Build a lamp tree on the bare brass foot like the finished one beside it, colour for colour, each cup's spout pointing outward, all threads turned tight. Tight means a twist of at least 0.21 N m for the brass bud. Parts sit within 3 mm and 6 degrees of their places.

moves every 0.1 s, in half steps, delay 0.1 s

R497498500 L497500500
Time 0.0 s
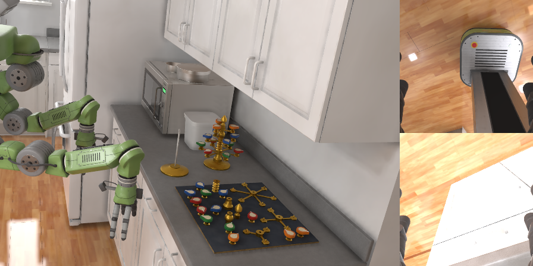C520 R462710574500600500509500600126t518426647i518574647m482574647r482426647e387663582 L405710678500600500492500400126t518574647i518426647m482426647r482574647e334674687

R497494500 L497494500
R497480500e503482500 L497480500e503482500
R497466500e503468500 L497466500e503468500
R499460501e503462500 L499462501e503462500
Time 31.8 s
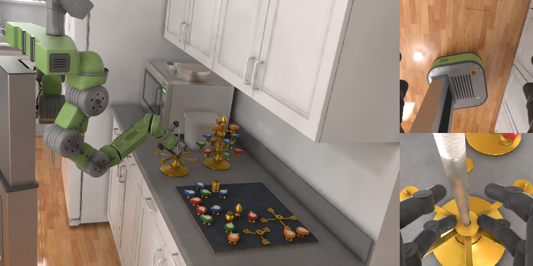C520 R501702723550565557574502433038t518473646i518526646m482519645r482481645e422685631 L329718786500600500592500539126t518574647i518426647m482426647r482574647e356672716

hold
Rm500511500r500489500
Rm500510499r500491499
Rm500510499r500491498
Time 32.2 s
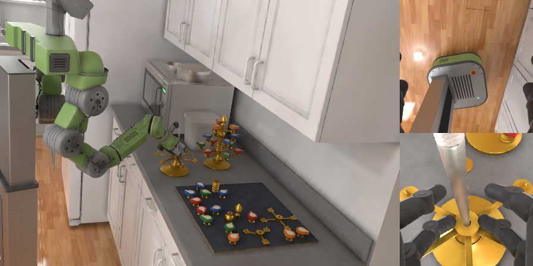C520 R500702723550565557574502433038t518473646i518526646m482522645r482478645e422685631 L329718786500600500592500539126t518574647i518426647m482426647r482574647e356672716

Rm500507500r500492500
Rm500502502r500497502
R500500500m500499502r500500503
hold
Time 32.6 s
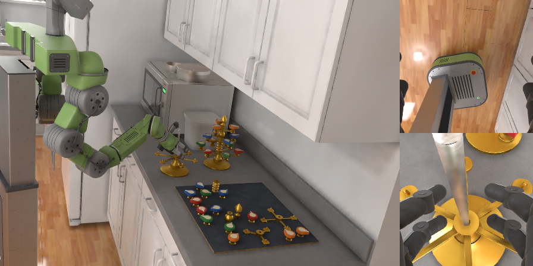C520 R501702723550566557574502433038t518473646i518526646m482530646r482470646e422685631 L329718786500600500592500539126t518574647i518426647m482426647r482574647e356672716

hold
hold
R499474496t500498500i500503500m500501500r500499500
R496450493m500501500r500499500
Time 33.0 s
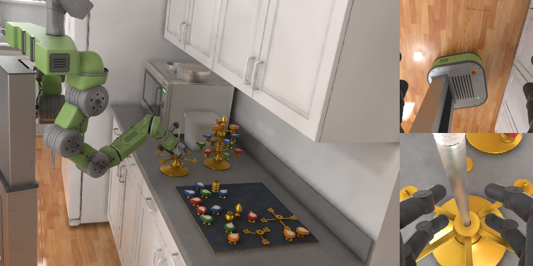C520 R501701723550566557574502433039t518472646i518527646m482528646r482472647e422684631 L329718786500600500592500539126t518574647i518426647m482426647r482574647e356672716

R480440483i500502500
R465446470
R469466452501502499500
R488490439
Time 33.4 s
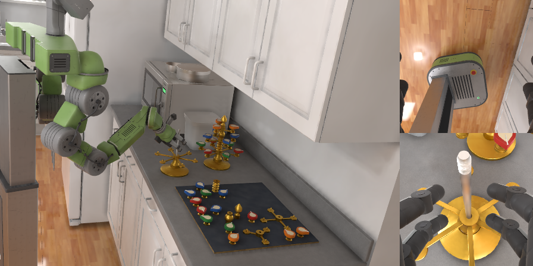C520 R496691717551565557574502432042t518471646i518529646m482529646r482471647e419682628 L329718786500600500592500539126t518574647i518426647m482426647r482574647e356672716

R526510435500506500500
R564520440500510500500
R595526454500512500500
R612528469499512499500
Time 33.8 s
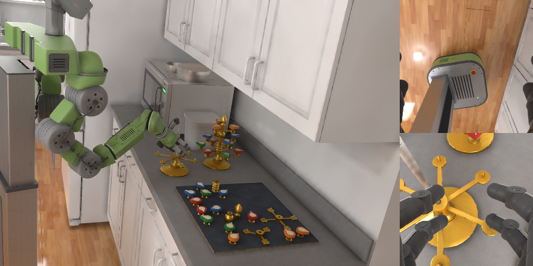C520 R504693706553565554570502429042t518471646i518529646m482529646r482471647e417682625 L329717786500600500592500539126t518574647i518426647m482426647r482574647e356672716

R620524474499510499500
R619520470499506499500
R614512456501498496500
R602506439503490494500
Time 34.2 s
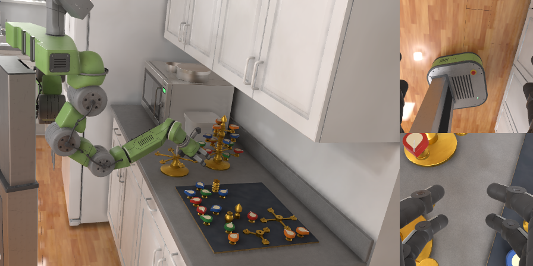C520 R528698700556565551567501426042t518471646i518529646m482529646r482471647e428683631 L329718786500600500592500539126t518574647i518426647m482426647r482574647e356672716

R583502422503478494500
R560506416503470494500
R536518434504474496500
R516530459503484497500
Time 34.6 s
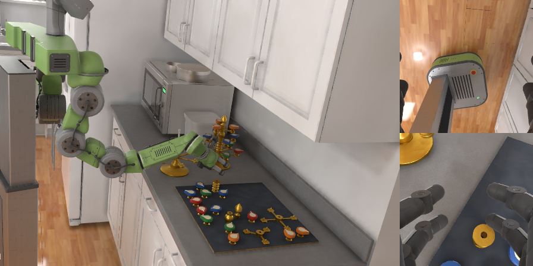C520 R544700685549562562578500438042t518471646i518529646m482529646r482471647e440681630 L329718786500600500592500539126t518574647i518426647m482426647r482574647e356672716

R503524483
Re506512500
hold
hold
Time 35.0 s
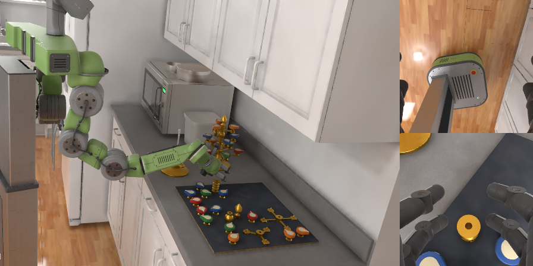C520 R545704682546561564581500441042t518471646i518529646m482529646r482471647e442683629 L329718786500600500592500539126t518574647i518426647m482426647r482574647e356672716

R500512497497498500500
R500526497
R500532497
R499528499
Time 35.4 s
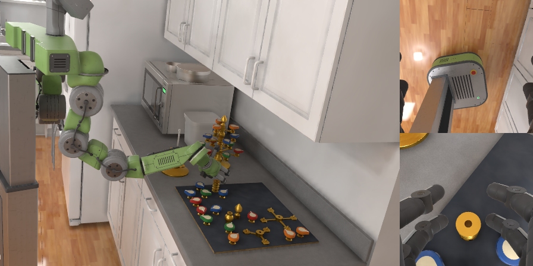C520 R545708682545562564582500442042t518471646i518529646m482529646r482471647e442684629 L329718786500600500592500539126t518574647i518426647m482426647r482574647e356672716

R497516497
hold
R499498499
hold
hold
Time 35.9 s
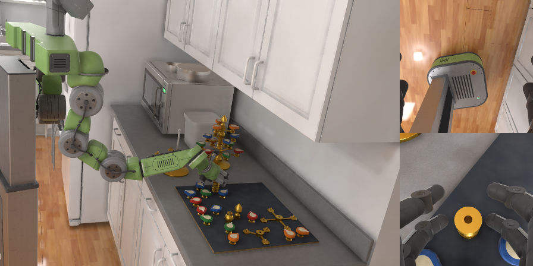C520 R545710682546562564582500442042t518471646i518529646m482529646r482471647e442684628 L329718786500600500592500539126t518574647i518426647m482426647r482574647e356672716

hold
hold
R497498500
hold
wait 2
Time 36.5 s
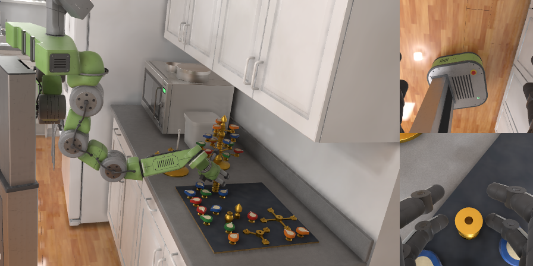C520 R545710682546562564582500442042t518471646i518529646m482529646r482471647e442684628 L329718786500600500592500539126t518574647i518426647m482426647r482574647e356672716

Rm500492502r500509501
Rm500482495r500518495
Rm500482495r500518495
Rm500483494r500517494
Rm500483493r500517493
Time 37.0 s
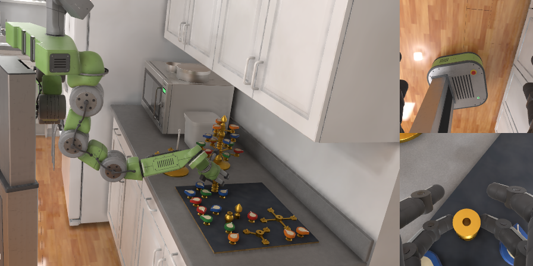C520 R545711682546562564582500442042t518471646i518529646m482520645r482481645e442684628 L329718786500600500592500539126t518574647i518426647m482426647r482574647e356672716

R499498499
hold
hold
Rr500516494
hold
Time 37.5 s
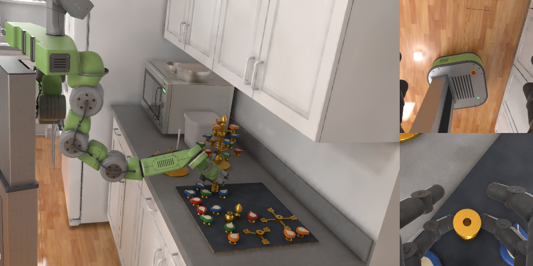C520 R545711682546562564582500442042t518471646i518529646m482520645r482481645e442684628 L329718786500600500592500539126t518574647i518426647m482426647r482574647e356672716

hold
R499488499
R499476499
R499462499
R499458499
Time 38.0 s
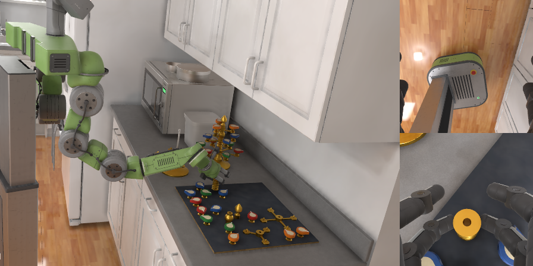C520 R545707682546562564582500442042t518471646i518529646m482520645r482481645e442683629 L329718786500600500592500539126t518574647i518426647m482426647r482574647e356672716

R499470499
hold
hold
hold
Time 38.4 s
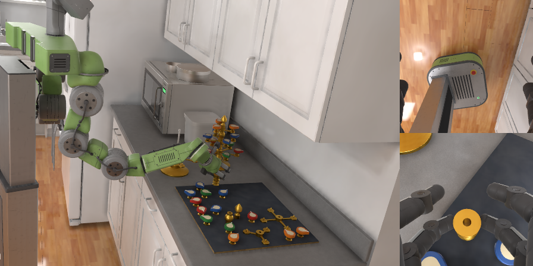C520 R545703682546562564582500442042t518471646i518529646m482520645r482481645e443682629 L329718786500600500592500539126t518574647i518426647m482426647r482574647e356672716

R491476506
R481450515
R464428532
R449420548499502501500e486490514 Le500498500
